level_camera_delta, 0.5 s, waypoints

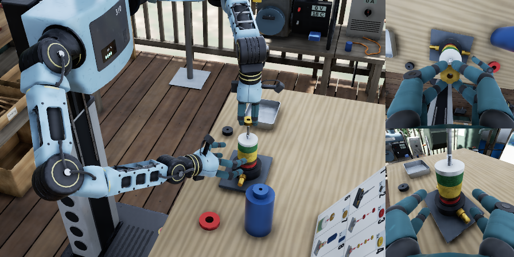R 73 915 1011, 75 36 56, 60 0 -80, 74, tips 18 -45 131, 19 45 131, -19 45 131, -19 -45 131. L 126 805 1053, 1 100 0, -17 0 -99, 5, tips 19 10 130, 19 -11 130, -19 -11 130, -19 12 130. Base. Camera 1017, -2 62 78, 100 4 0

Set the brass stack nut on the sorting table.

R546503535500500500501i500501500m500500499r500500500 L525490600500525501495t499491496i500515493m500514494r500485493 B500500500
